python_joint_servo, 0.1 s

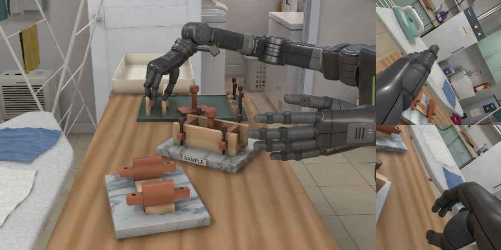R joints 87 74 -65 92 94 -55 -18, 573 -402 124, 26 0 -97, 83 51 22, 30, tips 15 24 124, 24 69 126, 6 69 125, -10 40 66, -21 39 59. L joints 34 38 13 134 65 -65 103, 466 203 283, 35 -93 6, -93 -34 14, 28, tips 55 -104 74, 26 -141 101, 5 -153 102, -17 -145 97, -40 -123 85. Torso joints 203. Base. Camera 806 837 506, -23 -91 -35, -97 25 0
right.servo_j([1.517, 1.291, -1.127, 1.603, 1.634, -0.960, -0.314])
right.gripper.move(0.030)
right.move_thumb(0.015, 0.024, 0.124)
right.move_index(0.024, 0.069, 0.126)
right.move_middle(0.006, 0.069, 0.125)
right.move_ring(-0.010, 0.040, 0.066)
right.move_little(-0.021, 0.039, 0.059)
left.servo_j([0.588, 0.660, 0.228, 2.346, 1.128, -1.135, 1.796])
left.gripper.move(0.028)
left.move_thumb(0.055, -0.104, 0.074)
left.move_index(0.026, -0.141, 0.101)
left.move_middle(0.005, -0.153, 0.102)
left.move_ring(-0.017, -0.145, 0.097)
left.move_little(-0.040, -0.123, 0.085)
torso.move(0.203)
base.move(0.000, 0.000, 0.000)

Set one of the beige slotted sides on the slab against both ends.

right.servo_j([1.492, 1.388, -1.113, 1.590, 1.604, -0.944, -0.223])
right.gripper.move(0.031)
right.move_thumb(0.015, 0.023, 0.124)
left.move_index(0.026, -0.143, 0.097)
left.move_little(-0.040, -0.122, 0.086)
